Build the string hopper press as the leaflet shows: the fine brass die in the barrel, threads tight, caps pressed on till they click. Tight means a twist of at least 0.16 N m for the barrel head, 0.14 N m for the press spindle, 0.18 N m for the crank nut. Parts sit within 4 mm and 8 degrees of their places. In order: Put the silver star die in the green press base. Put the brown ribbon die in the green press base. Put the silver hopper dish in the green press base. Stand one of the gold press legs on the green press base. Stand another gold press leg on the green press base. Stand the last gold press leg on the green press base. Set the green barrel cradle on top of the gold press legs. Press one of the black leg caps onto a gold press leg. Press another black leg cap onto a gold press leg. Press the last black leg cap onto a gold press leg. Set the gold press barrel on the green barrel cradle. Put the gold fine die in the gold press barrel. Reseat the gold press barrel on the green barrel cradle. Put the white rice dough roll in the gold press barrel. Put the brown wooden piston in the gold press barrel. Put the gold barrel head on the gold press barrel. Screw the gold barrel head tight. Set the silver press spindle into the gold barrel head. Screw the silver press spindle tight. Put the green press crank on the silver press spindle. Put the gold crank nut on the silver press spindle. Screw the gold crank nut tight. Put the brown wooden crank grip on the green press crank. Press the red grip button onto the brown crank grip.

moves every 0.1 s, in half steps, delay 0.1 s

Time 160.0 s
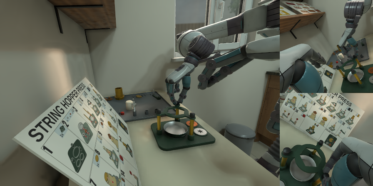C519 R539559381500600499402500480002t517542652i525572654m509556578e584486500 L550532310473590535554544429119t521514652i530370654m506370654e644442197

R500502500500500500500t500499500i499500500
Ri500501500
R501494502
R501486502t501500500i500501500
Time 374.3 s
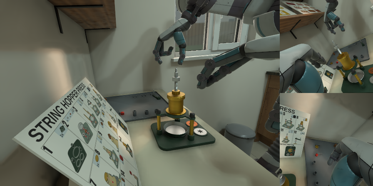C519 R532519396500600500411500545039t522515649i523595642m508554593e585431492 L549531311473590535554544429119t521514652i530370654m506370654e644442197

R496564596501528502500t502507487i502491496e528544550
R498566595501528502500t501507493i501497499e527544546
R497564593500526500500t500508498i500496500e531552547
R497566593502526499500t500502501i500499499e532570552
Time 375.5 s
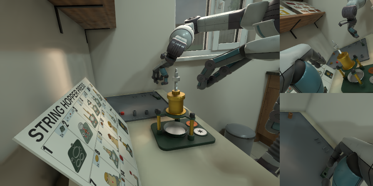C519 R529559456500600500450500587017t524532633i526584635m508554593e607464519 L549531311473590535554545429119t521514652i530370654m506370654e644442197

R498552568500520500500t500499500m500500501e523536514
R498546558501518502500t500499501i500503501
R497542540501512502500m500500501
R499536523501508502500
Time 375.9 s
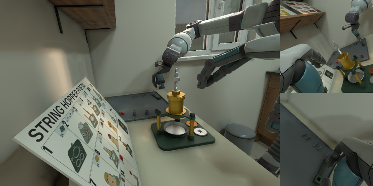C519 R529570469501600500462500593017t524532633i526584635m508554593e610469521 L549531311473590535554544429119t521514652i530370654m506370654e644442197

R499524508
R501510502500502500500
hold
hold
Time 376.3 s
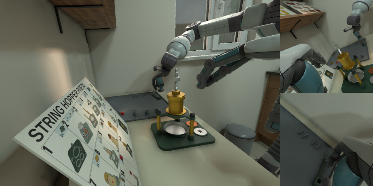C519 R529574471501600500465500594016t524533633i526584635m508554593e610471521 L549531311473590535554544428119t521514652i530370654m506370654e644442197

R500520497
R500542494
R502550493e478512487
R500542494
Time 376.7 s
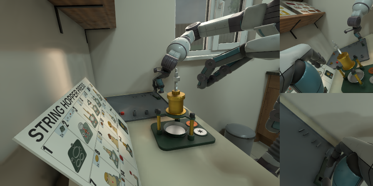C519 R529580470501600500465500594016t524533633i526584635m508554593e607473519 L549531311473590535554544428119t521514652i530370654m506370654e644442197

R500524497
R503510500
hold
hold
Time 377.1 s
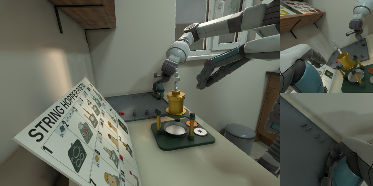C519 R529584470500600500465500594016t524533633i526584635m508554593e606474519 L549531311473590535554544428119t521514652i530370654m506370654e644442197

hold
R500502500
R500506500
R500508500
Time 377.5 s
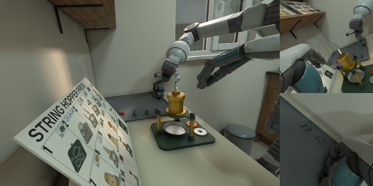C519 R529584470500600500465500594016t524533633i526584635m508554593e606474519 L549531311473590535554544428119t521514652i530370654m506370654e644442197

R500510500
R500510500
R502512499
R500512500
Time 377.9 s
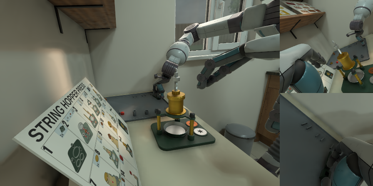C519 R530586470500600500465500594016t524533633i526584635m508554593e605475518 L549531311473590535554544428119t521514652i530370654m506370654e644442197

R500510500
R500510500
R500500500i499501501
hold
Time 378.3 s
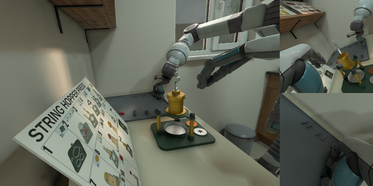C519 R530588470500600500465500594016t524533633i526583634m508554593e605475518 L549531311473590535554544428119t521514652i530370654m506370654e644442197

hold
hold
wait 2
R499500498t500503500i500497501
Rt500505500i501495500
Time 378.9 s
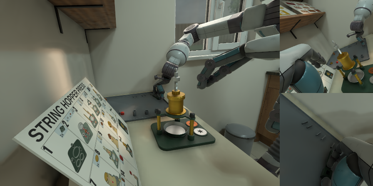C519 R530588470500600500465500594015t524533633i526583635m508554593e605475518 L549531311473590535554544428119t521514652i530370654m506370654e644442197

hold
R499502498i501495500
Ri500495500
Rt500499500i499500500
Rt500500498i500497498m500500499
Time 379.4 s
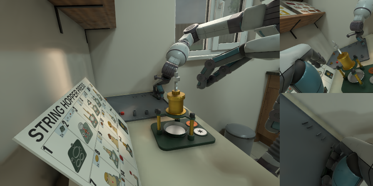C519 R529587470500600500465500594009t524537634i526578636m508554593e605475518 L549531311473590535554544428119t521514652i530370654m506370654e644442197

Rt500505497i501494497m500499496
Rt501508496i502490495
Ri502492496m500500496
Rt501509497i502490496m500500496
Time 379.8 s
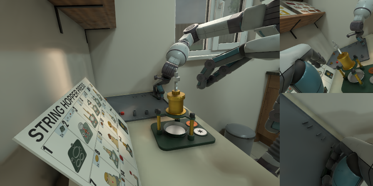C519 R529588470500600500465500594007t524537632i527577634m508554589e605475518 L549531311473590535554544428119t521514652i530370654m506370654e644442197

Rm500500496
Rm500500496
Rm500500496
hold
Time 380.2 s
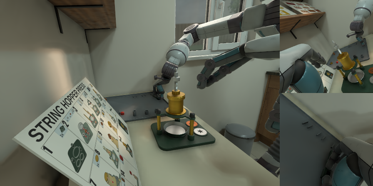C519 R529588470500600500465500594007t524537633i527576635m509554584e605475518 L549531311473590535554544428119t521514652i530370654m506370654e644442197

R500498500t501510497m500500496
R500490500
R500480497
R492472488t501509496m500502498
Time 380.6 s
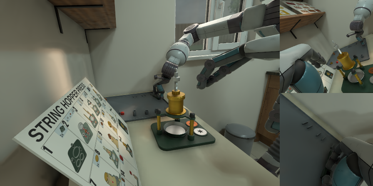C519 R529586469500600500465500594007t524538633i527577635m509554580e606475518 L549531311473590535554544428119t521514652i530370654m506370654e644442197

R483472475
R470478460
R464488449e447494464
R465502451e444498461
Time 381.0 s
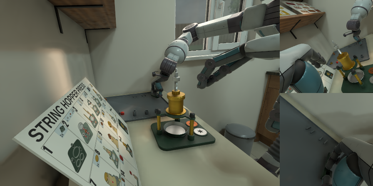C519 R524581462500600500465500594008t524538633i527577635m508556579e599474514 L549531311473590535554544428119t521514652i530370654m506370654e644442197

R470508460503500500500
R482518476
R492520488
R500518497
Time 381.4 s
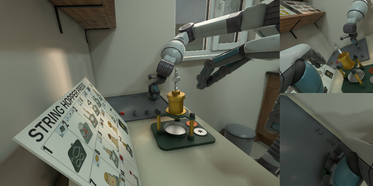C519 R520585456501600501465499594008t524538633i527576635m508556579e592475509 L549531311473590535554544428119t521514652i530370654m506370654e644442197

R500506500
hold
R500500500
hold
R500504500
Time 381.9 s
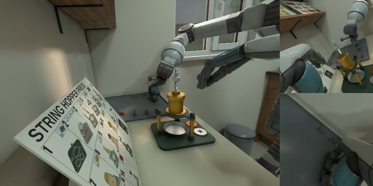C519 R520586456500600501465499594008t524538633i527576635m508556579e591476508 L549531311473590535554544428119t521514652i530370654m506370654e644442197

R500508500
R500512500497500500500
R500512500
R500498500500500500500
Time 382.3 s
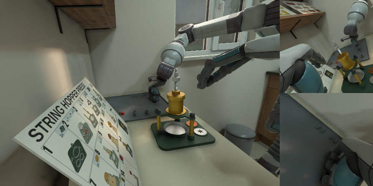C519 R520587456500600500465500594008t524537633i527576635m508556579e592477508 L549531311473590535554544428119t521514652i530370654m506370654e644442197

hold
hold
hold
hold
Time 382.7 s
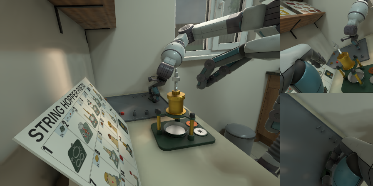C519 R520587456500600501465500594008t524537633i527576635m508556579e592477508 L549531311473590535554544428119t521514652i530370654m506370654e644442197

hold
R500500500t501507497i501494497
Rt500502499i500498499
Rt500499500i500501500
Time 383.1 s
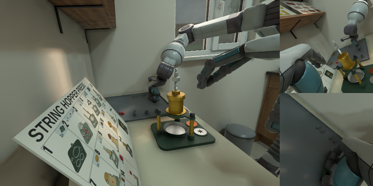C519 R520587456500600501465500594008t524537633i527576635m508556579e592477508 L549531311473590535554544428119t521514652i530370654m506370654e644442197

hold
Rt500498500i500502500
Rt500497500i499504500m500499503
Rt500495500i499506500m500498508
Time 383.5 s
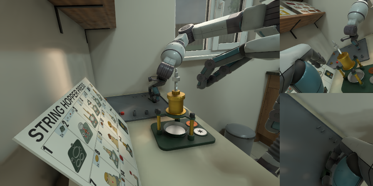C519 R520587456500600501465500594010t524536633i527577635m508556579e592477508 L549531311473590535554544428119t521514652i530370654m506370654e644442197

Rt500497500m500498509
Rm500499509
Rm500500506
Rm500501505
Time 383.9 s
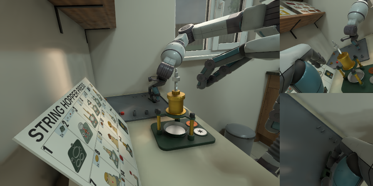C519 R520587456500600501465500594015t524533633i526583635m508554589e592477508 L549531311473590535554544428119t521514652i530370654m506370654e644442197

hold
R500498500
hold
R500498500
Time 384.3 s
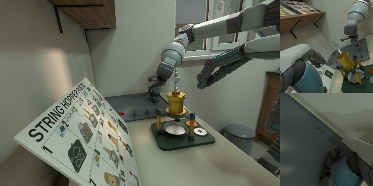C519 R520587456500600501465500594016t524533633i526583635m508555593e592476508 L549531311473590535554544428119t521514652i530370654m506370654e644442197

R500494500
R500488500
R500482500
R501482502
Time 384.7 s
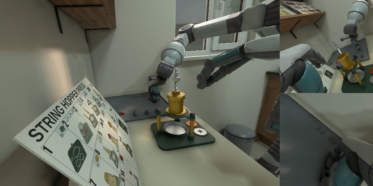C519 R520585456500600501465500594016t524533633i526583635m508555593e592476509 L549531311473590535554544428119t521514652i530370654m506370654e644442197

R500488500
hold
hold
hold
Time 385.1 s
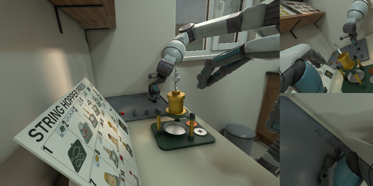C519 R520583456500600501465500594016t524533633i526583635m508555593e593475509 L549531311473590535554544428119t521514652i530370654m506370654e644442197

hold
R501498502500484500500
R500496503500468500500e526488520
R500494503500460500500
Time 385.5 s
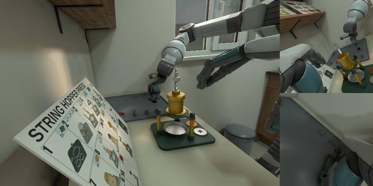C519 R520583456501600501455500589016t524533633i526583635m508555593e595474511 L549531311473590535554544429119t521514652i530370654m506370654e644442197

R498492501498460501500
R501496502498460501500
R501496502498460501500e538492525
R498494501498460501500
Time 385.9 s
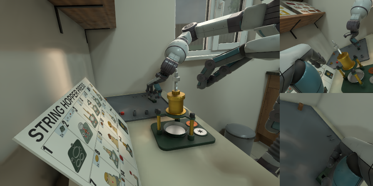C519 R519581456501600501431500573016t524533633i526583635m508555593e602473516 L549531311473590535554544429119t521514652i530370654m506370654e644442197

R498494501500460500500e542504527
R501496502500462500500
R501496502498462501500
R498492501498462501500
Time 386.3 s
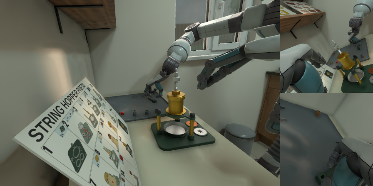C519 R519580456500600501414500551016t524533633i526583635m508555593e610473521 L549531311473590535554544429119t521514652i530370654m506370654e644442197

R500494503497460500500
R500496503497460500500
R500496503498460501500
R498494501498462501500
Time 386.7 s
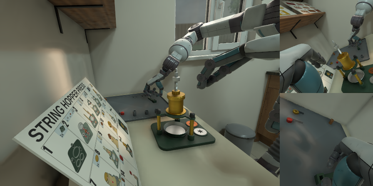C519 R519579457501600501403500524016t524533633i526583635m508555593e617473525 L549531311473590535554544429119t521514652i530370654m506370654e644442197

R498494501498462501500
R498494501497460500500e533504514
R500496503499460498500
R500494503498462501500
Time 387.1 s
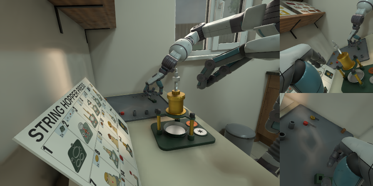C519 R519578457501600501400501495016t524533633i526583635m508555593e623473527 L549531311473590535554544428119t521514652i530370654m506370654e644442197

R498494501498462501500
R497494503498462501500
R498496501499464498500e508500503
R498496501499478498500
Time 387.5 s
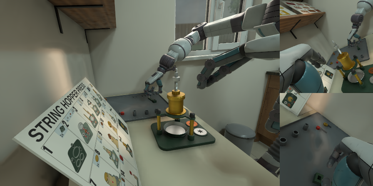C519 R519577457500600501405500468016t524533633i526583635m508555593e626472528 L549531311473590535554544429119t521514652i530370654m506370654e644442197

hold
R498500501498498501500
hold
R500500500500500500500
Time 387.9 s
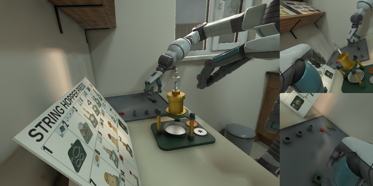C519 R518577457500600500407500464016t524533633i526583635m508555593e626472528 L549531311473590535554544428119t521514652i530370654m506370654e644442197

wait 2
Ri499501501
Rt500498505i498505507
Rt500485516i496519517
Rt502468520i496535518
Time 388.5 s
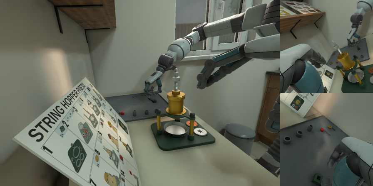C519 R518577457500600500407500465019t524531636i524586640m508555593e626472528 L549531311473590535554544428119t521514652i530370654m506370654e644442197

Rt499461514i498535510
Rt499469504i500526500
Rt497483498
hold
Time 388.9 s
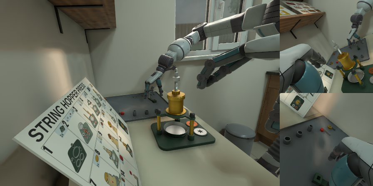C519 R518577457500600500406500465080t524490653i521626653m508555593e626472528 L549531311473590535554544428119t521514652i530370654m506370654e644442197

Rt498497499
hold
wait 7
R500502500t500502501i500491502
R503504500t500505501i500488502
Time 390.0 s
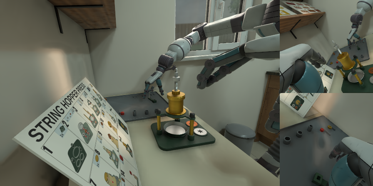C519 R518577457500600500406500465085t521486652i521629653m508555593e626472528 L549531311473590535554544428119t521514652i530370654m506370654e644442197

R504508499502498499500t500508502i500486502
R506510498t500511501i500488500
R505512496499498498500t500512501i500489500
R503512497499498498500i500489500
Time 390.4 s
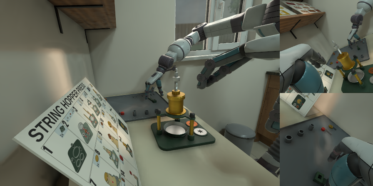C519 R519578457501600501407501464068t521495653i522612655m508555593e626473528 L549531311473590535554544428119t521514652i530370654m506370654e644442197

R500510500i500489500
R500510500t500502498i500489500
R500512500t500505499i500489500
R500512500t500508499i500489500
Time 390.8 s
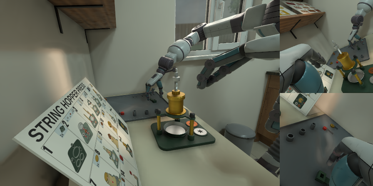C519 R520581457501600500407501463053t521503654i522598655m508555593e625473528 L549531311473590535554544428119t521514652i530370654m506370654e644442197

R500510500t500510500i500495500
R500510500t500511500i501495500
R500512500t500511500i500496500
R500512500t500511500
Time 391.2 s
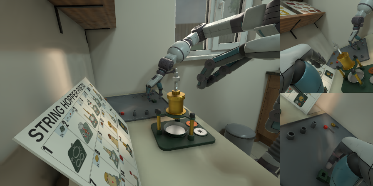C519 R519583457501600500407501463037t521515653i522590655m509555593e624474527 L549531311473590535554544428119t521514652i530370654m506370654e644442197

R500510500t500511500i500498500
R500510500t500501500i500497500
R500512500t500505499i501492499m500500498
R500512500t500501500i500501500m500499500
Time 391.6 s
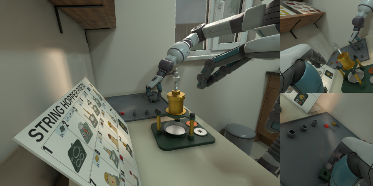C519 R519585456501600500407501463026t521524653i522587655m509555593e623475527 L549531311473590535554544428119t521514652i530370654m506370654e644442197

R501500502t500505500i500501500m500500501
Rt500503500i500498500m500500501
Rt500509498i501490498m500500497
R500500500t501514497i502484496m500499496
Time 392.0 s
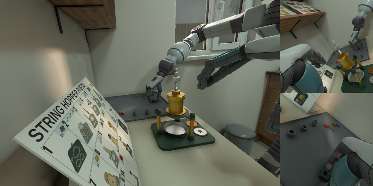C519 R519585457501600500407501463021t522528653i522586655m509554593e623475527 L549531311473590535554544429119t521514652i530370654m506370654e644442197

Rt501514497m500500496
Rt501510498i502489497m500500496
Rt499491502i498513502m500500503
Rt500498501i499504502m500500504
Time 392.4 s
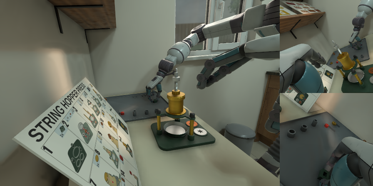C519 R520585457501600500407501463008t522536651i524576652m509554587e623475527 L549531311473590535554544428119t521514652i530370654m506370654e644442197

R500498500501500502500t501509499i501493499m500500501
R500498500t502523494i503477494m500500496
Rt502523493i504477492
Rt502522493i504479493m500500496
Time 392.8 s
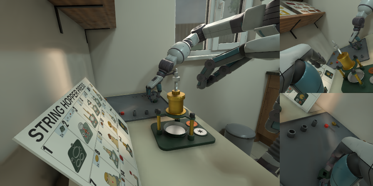C519 R519585457501600501407501463007t522538652i524577653m509554588e624475527 L549531311473590535554544428119t521514652i530370654m506370654e644442197

Rm500500496
Rm500500496
Rt501512497i501489497m500500499
Rt500501500i499499500m500500502
